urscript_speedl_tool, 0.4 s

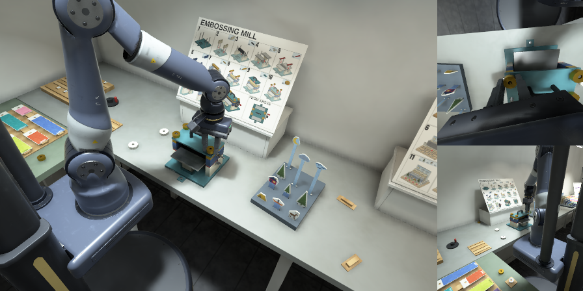R 5 584 640, 0 100 0, -94 0 34, 26. Base. Camera 702, 3 66 75, 100 -5 0

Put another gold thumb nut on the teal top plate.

speedl(in_tool([0.000, 0.000, 0.000, 0.00, 0.00, 1.21]), a=5)
rq_move(220)
set_base([0.000, 0.000, 0.000])
